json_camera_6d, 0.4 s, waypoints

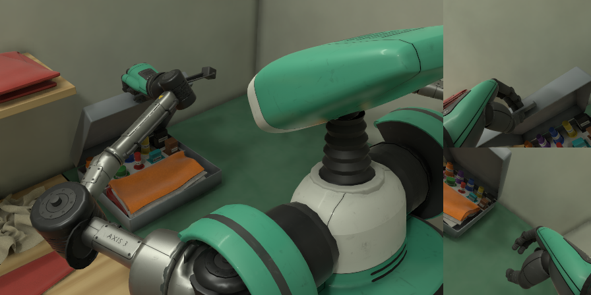R 154 -80 1213, -12 79 60, -68 -50 53, 37, tips 15 21 125, 24 73 126, 6 73 125, -10 40 66, -21 39 59. L -193 -128 1071, -31 40 86, 54 82 -19, 2, tips 16 -40 123, 23 -58 123, 7 -56 125, -10 -43 56, -22 -42 50. Base. Camera 789, 0 -83 -56
{"right": {"position": [0.154, -0.080, 1.213], "rotation": [-0.721, 0.342, -0.602, -0.682, -0.502, 0.532], "gripper": 0.037, "thumb": [0.015, 0.021, 0.125], "index": [0.024, 0.073, 0.126], "middle": [0.006, 0.073, 0.125], "ring": [-0.010, 0.040, 0.066], "little": [-0.021, 0.039, 0.059]}, "left": {"position": [-0.193, -0.128, 1.071], "rotation": [0.779, -0.407, 0.476, 0.542, 0.820, -0.186], "gripper": 0.002, "thumb": [0.016, -0.040, 0.123], "index": [0.023, -0.058, 0.123], "middle": [0.007, -0.056, 0.125], "ring": [-0.010, -0.043, 0.056], "little": [-0.022, -0.042, 0.050]}, "base": [0.000, 0.000, 0.000]}

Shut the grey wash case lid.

{"right": {"position": [0.153, -0.080, 1.213], "rotation": [-0.721, 0.343, -0.602, -0.682, -0.501, 0.532], "gripper": 0.037, "thumb": [0.015, 0.021, 0.125], "index": [0.024, 0.073, 0.126], "middle": [0.006, 0.073, 0.125], "ring": [-0.010, 0.040, 0.066], "little": [-0.021, 0.039, 0.059]}, "left": {"position": [-0.173, -0.092, 1.072], "rotation": [0.774, -0.397, 0.493, 0.505, 0.857, -0.104], "gripper": 0.000, "thumb": [0.017, -0.050, 0.119], "index": [0.023, -0.057, 0.123], "middle": [0.005, -0.049, 0.122], "ring": [-0.010, -0.043, 0.056], "little": [-0.021, -0.042, 0.050]}, "base": [0.000, 0.000, 0.000]}
